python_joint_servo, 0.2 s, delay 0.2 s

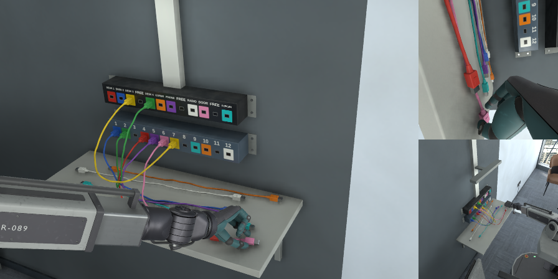R joints 34 65 84 78 -11 -131, 642 -367 17, 33 -61 -72, 94 26 21, 9, tips 14 28 122, 15 67 123, 6 36 86, -9 31 78, -18 32 70. Torso joints 688. Base. Camera -254 -810 820, 76 45 -46, 49 -87 -5
arm.servo_j([0.593, 1.132, 0.084, 1.357, -0.196, -2.284])
arm.gripper.move(0.009)
arm.move_thumb(0.014, 0.028, 0.122)
arm.move_index(0.015, 0.067, 0.123)
arm.move_middle(0.006, 0.036, 0.086)
arm.move_ring(-0.009, 0.031, 0.078)
arm.move_little(-0.018, 0.032, 0.070)
torso.move(0.688)
base.move(0.000, 0.000, 0.000)

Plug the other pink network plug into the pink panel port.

arm.servo_j([0.594, 1.131, 0.085, 1.358, -0.197, -2.284])
arm.gripper.move(0.000)
arm.move_thumb(0.016, 0.038, 0.119)
arm.move_index(0.017, 0.057, 0.121)
arm.move_middle(0.006, 0.035, 0.084)
arm.move_ring(-0.009, 0.031, 0.076)
arm.move_little(-0.018, 0.032, 0.069)
